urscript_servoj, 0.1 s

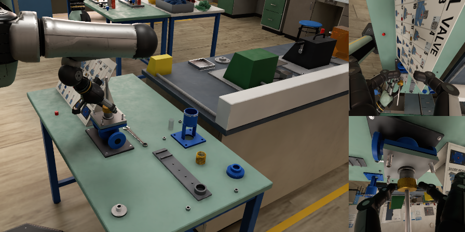R joints 86 11 -114 128 -81 -58 101, 431 -4 157, 61 20 -77, -33 94 -2, 51, tips 0 -35 145, 23 100 131, 0 33 146, -23 100 131. L joints 130 63 -128 116 -70 24 -38, 463 301 302, 0 -25 -97, 100 0 0, 24, tips 0 22 129, 23 -102 130, 0 -20 131, -23 -102 130. Torso joints 782. Base. Camera -8 -1040 778, 51 70 -50, 83 -56 7
servoj([1.4947, 0.1957, -1.9862, 2.2402, -1.4209, -1.0099, 1.7665]) # right
rq_move(152) # right
set_thumb([0.000, -0.035, 0.145]) # right
set_index([0.023, 0.100, 0.131]) # right
set_middle([0.000, 0.033, 0.146]) # right
set_ring([-0.023, 0.100, 0.131]) # right
servoj([2.2661, 1.1078, -2.2342, 2.0223, -1.2152, 0.4161, -0.6675]) # left
rq_move(206) # left
set_thumb([0.000, 0.022, 0.129]) # left
set_index([0.023, -0.102, 0.130]) # left
set_middle([0.000, -0.020, 0.131]) # left
set_ring([-0.023, -0.102, 0.130]) # left
set_torso([0.782])
set_base([0.000, 0.000, 0.0000])

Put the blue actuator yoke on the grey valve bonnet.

servoj([1.4958, 0.1949, -1.9873, 2.2403, -1.4202, -1.0093, 1.7674]) # right
set_thumb([0.000, -0.035, 0.144]) # right
set_index([0.023, 0.103, 0.129]) # right
set_middle([0.000, 0.033, 0.147]) # right
set_ring([-0.023, 0.101, 0.129]) # right
set_index([0.023, -0.104, 0.129]) # left
set_middle([0.000, -0.020, 0.130]) # left
set_ring([-0.023, -0.104, 0.129]) # left
set_base([0.000, 0.000, 0.0003])
